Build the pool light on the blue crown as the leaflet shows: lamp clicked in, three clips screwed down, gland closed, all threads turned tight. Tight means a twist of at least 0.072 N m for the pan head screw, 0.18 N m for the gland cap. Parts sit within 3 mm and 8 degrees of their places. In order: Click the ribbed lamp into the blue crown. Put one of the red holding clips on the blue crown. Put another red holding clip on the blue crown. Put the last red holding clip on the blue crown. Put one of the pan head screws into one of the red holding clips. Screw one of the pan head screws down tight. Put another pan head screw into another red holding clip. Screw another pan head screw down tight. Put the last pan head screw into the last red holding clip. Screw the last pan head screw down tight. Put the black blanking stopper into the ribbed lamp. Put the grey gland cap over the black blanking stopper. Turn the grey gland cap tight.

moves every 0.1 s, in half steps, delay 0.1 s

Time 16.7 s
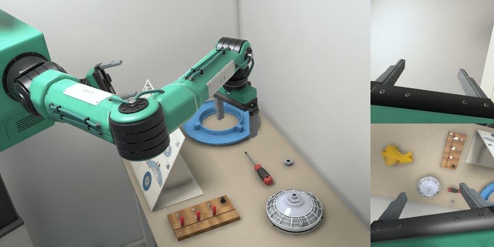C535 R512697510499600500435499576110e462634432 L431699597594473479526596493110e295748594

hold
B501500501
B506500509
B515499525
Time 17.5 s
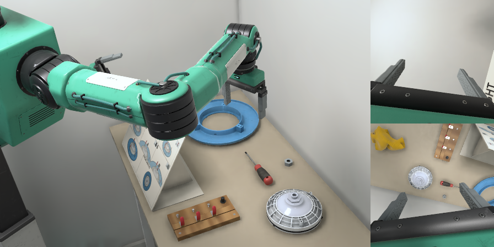C535 R522696534500600501427499568110e481635452 L432699612596473489527596496110e297748594

B542500566
B537499560
B528499547
B518499531
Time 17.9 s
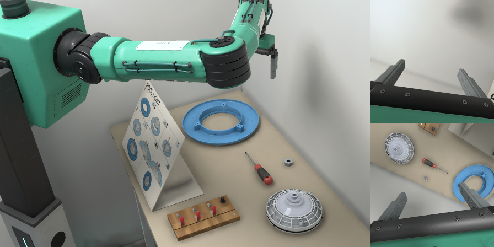C535 R533697583499600500415499553110e508634493 L430699642596473508527596500110e300748597

B508500514
hold
hold
hold
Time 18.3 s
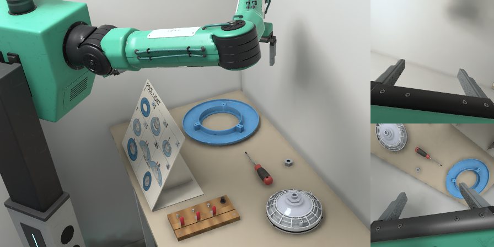C535 R534697596499600500412499548110e514633505 L428699649595473513527596502110e300748597

hold
hold
hold
hold
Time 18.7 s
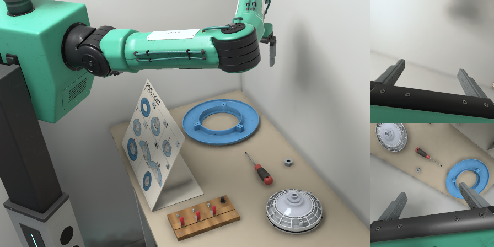C535 R534697596499600500412499548110e514635505 L428699649595473513527596502110e301748597

hold
hold
hold
hold
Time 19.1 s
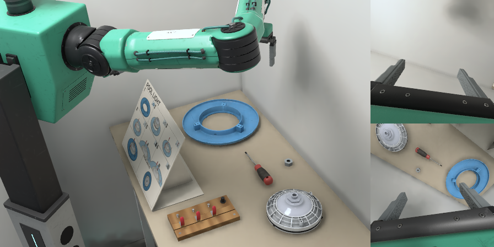C535 R534697596499600500412499548110e514634505 L428699648595473513527596502110e301748597

R500502497
R502508494500502500500
R503516490
R506522485500504503500
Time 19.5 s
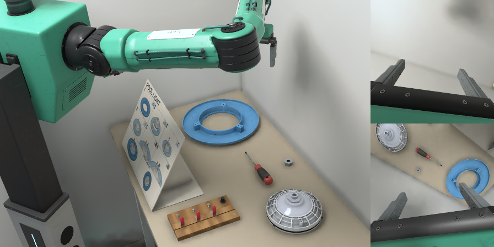C535 R535698596499600500412499548110e514634505 L428699649595473513527596502110e301748597

R511530481500506503500
R515536476500508503500e494494491
R516544470499508502500e494496488
R519548462499510502500e492496484
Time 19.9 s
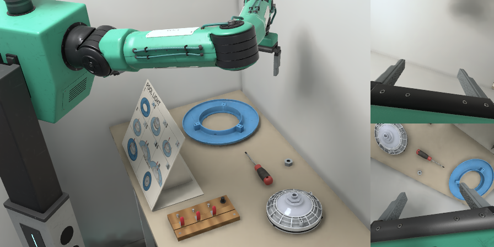C535 R537704592497600500414497552110e513632504 L428699649595473513527596502110e301748597

R521552453500510503500e490492486
R522556445502512501500e487488481
R524560436500514500500e487490481
R524562429500516500500e487492481
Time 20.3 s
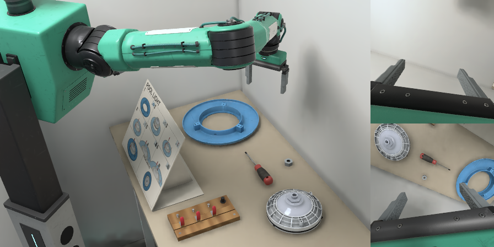C535 R542716583495600501419496558110e511630501 L428699649595473513527596502110e301748597

R522560420500516500500e485496477
R520560416500516497500e485498477
R516560408500516497500e483498476
R511558405500516497500e483498476
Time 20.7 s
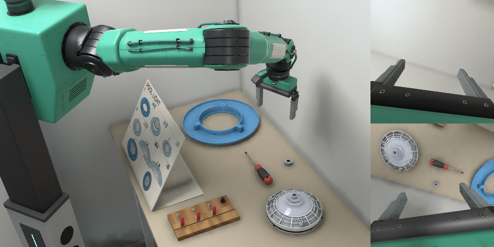C535 R548729567496600501426496567110e508629496 L428699649595473513527596502110e301748597

R508556403500516497500e483500476
R504552405500516497500e481502474
R499548408500516497500e483504478
R494544415498514499500e485504480
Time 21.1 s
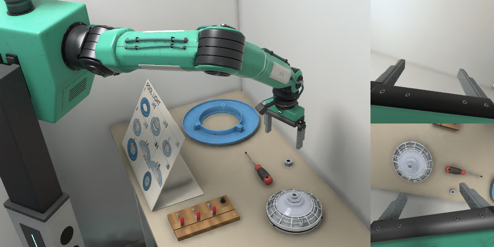C535 R550742547498600502434497575110e503628490 L428699649595473513527596502110e301748597

R491538423497512498500e489504485
R491532433498510496500e489504485
R489526443500508497500e487504484
R489518453498506499500e491504489
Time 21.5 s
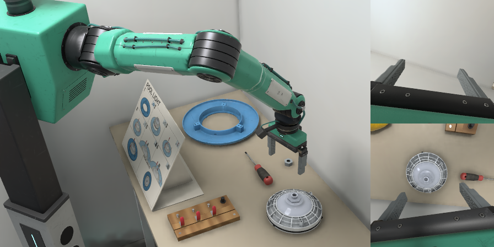C535 R549751530499600501441499581110e500629486 L428699649595473513527596502110e301748597

R492512467498504499500e496504495
R495506479e496502495
R496502492500502500500
R497498498
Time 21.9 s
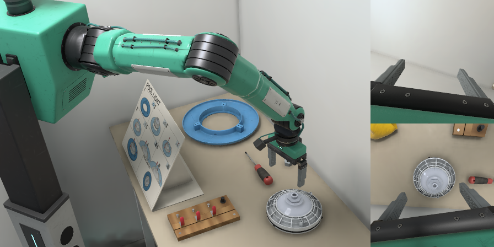C535 R548754523500600500444500583110e499629484 L428699649595473513527596502110e301748597

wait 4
R496496499
hold
R496496499
hold
hold
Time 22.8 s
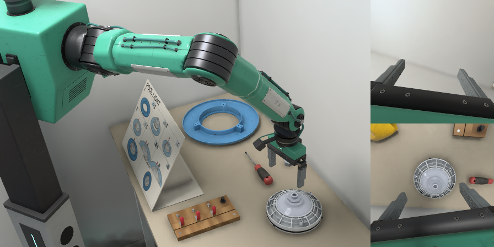C535 R548754523500600500445500583110e498629484 L428699649595473513527596502110e301748597

R509524509500482500460
R521552519498462499460
R532578528498444499466
R535588530500438500500
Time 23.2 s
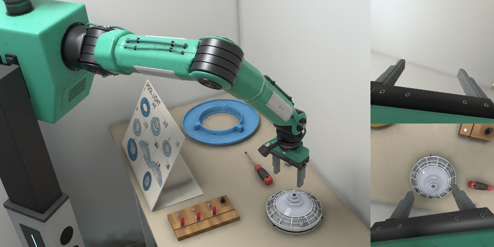C535 R551761525500600500430500572067e502633487 L428699649595473513527596502110e301748597

R525580523501454498500
R512562511500476497500
R500532500
hold
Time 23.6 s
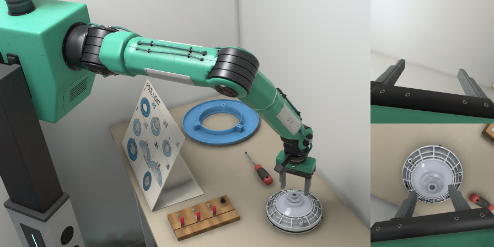C535 R556777529500600500413500549065e511645496 L428699649595473513527596502110e301748597

hold
hold
R499512502502500501500
R499526502
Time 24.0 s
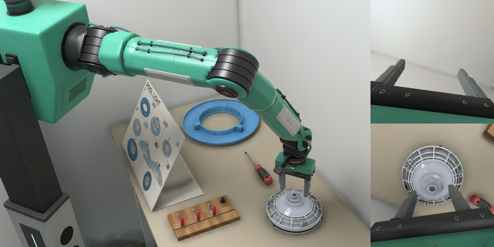C535 R556778529501600500413501550065e511646497 L428699649595473513527596502110e301748597

R498532499
R497526498
R497514498
hold
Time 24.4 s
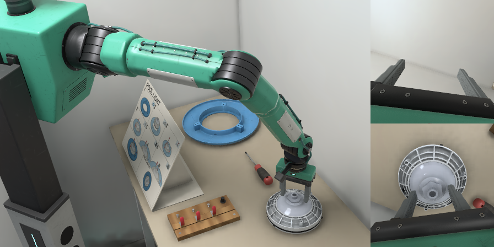C535 R556784529500600500413500550065e513650501 L428699649595473513527596502110e301748597

hold
hold
R497498500500500500460
R497498500500500500460
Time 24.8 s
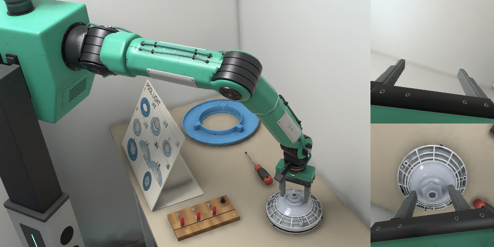C535 R556785529500600500413500549065e513651501 L428699649595473513527596502110e301748597

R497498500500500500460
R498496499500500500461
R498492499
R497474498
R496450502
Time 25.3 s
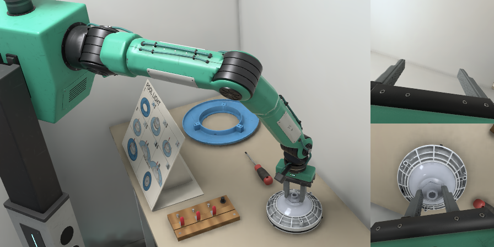C535 R556785529500600500413500549039e513651501 L428699649595473513527596502110e301748597

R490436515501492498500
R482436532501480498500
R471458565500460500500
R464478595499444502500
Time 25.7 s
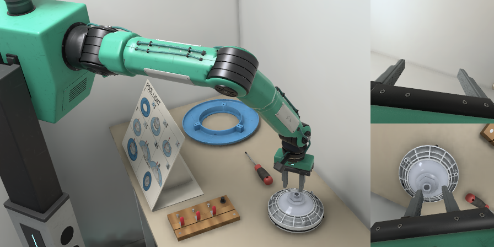C535 R554774532500600500410500544040e510644496 L428699649595473513527596502110e300748597

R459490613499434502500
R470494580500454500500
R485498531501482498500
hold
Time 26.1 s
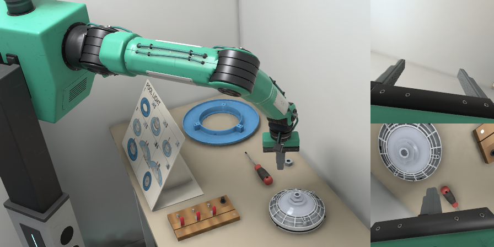C535 R548771552499600500400499506000e512647499 L428699649595473513527596502110e301748597

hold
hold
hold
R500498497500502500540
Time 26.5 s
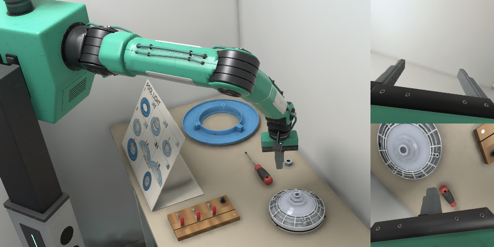C535 R547771552500600500400500505000e512647499 L428699648595473513527596502110e301748597

R507498480500512500540
R515500459500522500540
R526502435500534500537
R534504421500544500500
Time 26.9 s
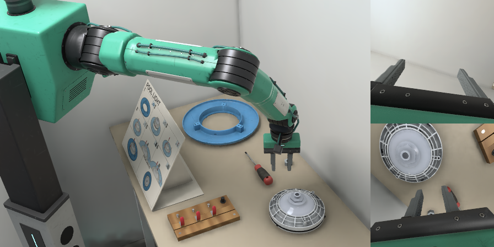C535 R549771548500600500401500513046e512646498 L428699649595473513527596502110e301748597

R535506419500548500500
R531510429500544500500
R521520453498528499500
R507528480
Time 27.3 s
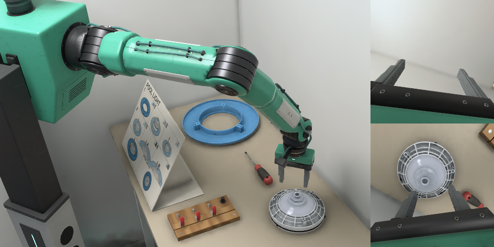C535 R557773532499600500410499543065e511645497 L428699649595473513527596502110e301748597

R498522496
R498506499501500498500
R497498498
hold
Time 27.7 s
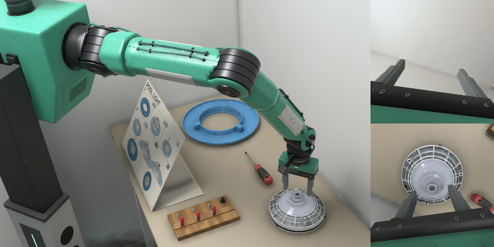C535 R558778530500600500412500548065e512647498 L428699649595473513527596502110e301748597

R496500499
R497510500
R497524500
R498530499
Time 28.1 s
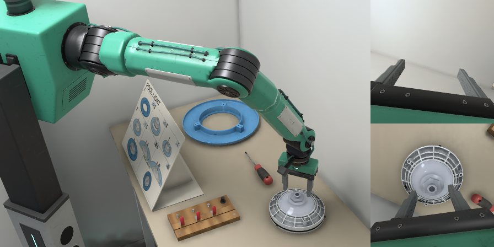C535 R558779529500600500412500548065e512647499 L428699649595473513527596502110e301748597

R497528498
R497516498
R497502498500500500500
R497496498
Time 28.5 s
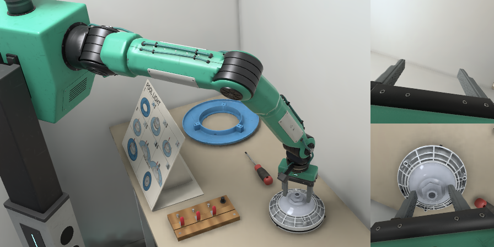C535 R558785529500600500412500548065e514651502 L428699649595473513527596502110e301748597

hold
R497498500500500500484
hold
R497500500
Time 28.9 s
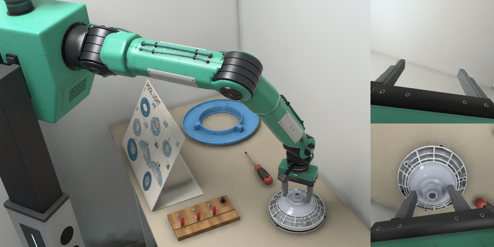C535 R558785529500600500412500548061e514651502 L428699649595473513527596502110e301748597

hold
hold
hold
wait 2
R498498499500500500460
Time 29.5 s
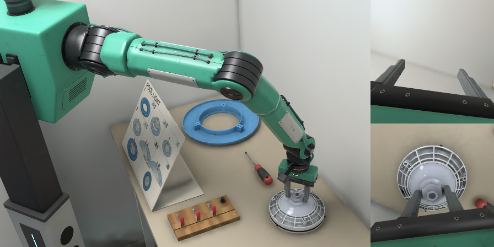C535 R558785529500600500412500548049e514651502 L428699649595473513527596502110e301748597

R498498499500500500460
R496498499500500500461
hold
R496490499
R496474499
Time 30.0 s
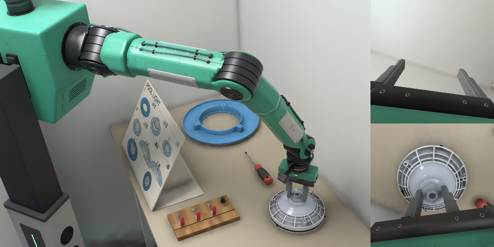C535 R558785529500600500412500548039e514651502 L428699649595473513527596502110e301748597

R498460499
R498452499
R496450499
R497454500
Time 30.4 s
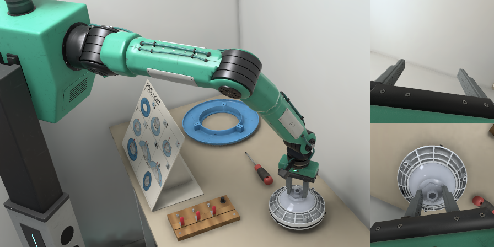C535 R558779529499600500412499548039e512648499 L428699649595473513527596502110e300748597

R497466500
R499482502
hold
hold
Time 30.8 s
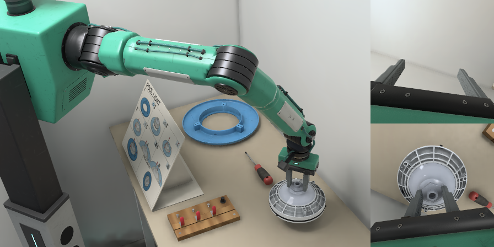C535 R558773529500600500412500548039e510644496 L428699649595473513527596502110e301748597

hold
R485490524500484500500
R475488553498466499500
R464490585500450500500
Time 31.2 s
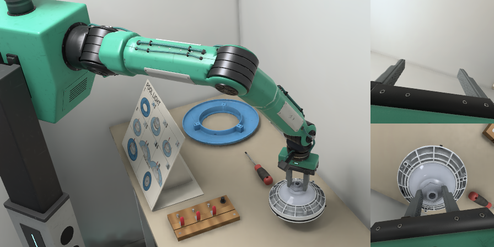C535 R557773530500600500410500544039e511644497 L428699649595473513527596502110e301748597

R456490604500440500500
R452492616500434500500
R451494617500430500500
R451494617502430501500
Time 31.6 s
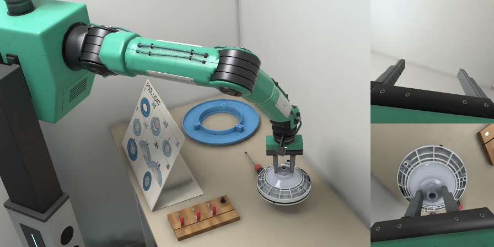C535 R549772551500600499400500504039e513648500 L428699649595473513527596502110e301748597

R450494619502430501500
R451494617503432500500
R450494619503432500500
R449494616500432500500e523542568
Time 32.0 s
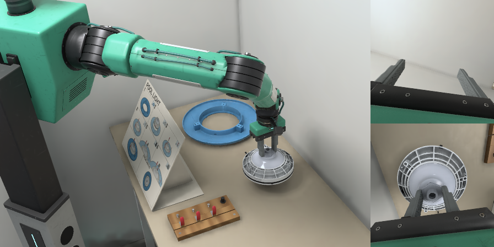C535 R539772576500600500411500454039e517657509 L428699649595473513527596502110e301748597

R451494617500430500500e522544577
R451494620501430498500e518546579
R449496616502430501500e514546584
R451494617502432501500e511542591
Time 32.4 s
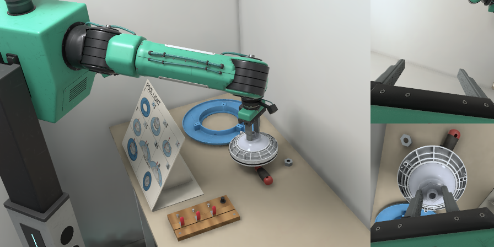C535 R530773601500600499446500416039e521666523 L428699649595473513527596502110e300748597

R451494615500432500500e507542598
R449496616501430498500e503536600
R451496617503430500500
R452496616502432501500
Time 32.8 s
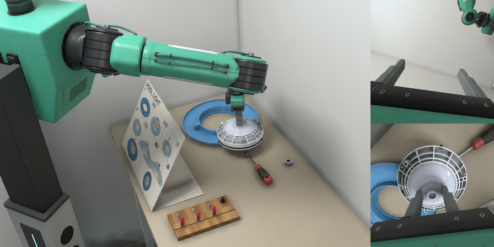C535 R520773626500600499494499400039e523675543 L428699649595473513527596502110e301748597

R449496616500430500500
R451494615500432500500
R455496605500438500500
R465500581501452498500
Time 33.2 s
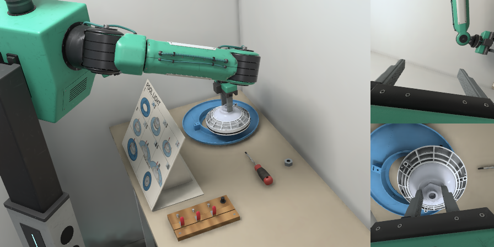C535 R510774650500600499543500410039e520681566 L428699649595473513527596502110e301748597

R476506551501468498500
R488502524502484501500
R495496507502494501500
hold
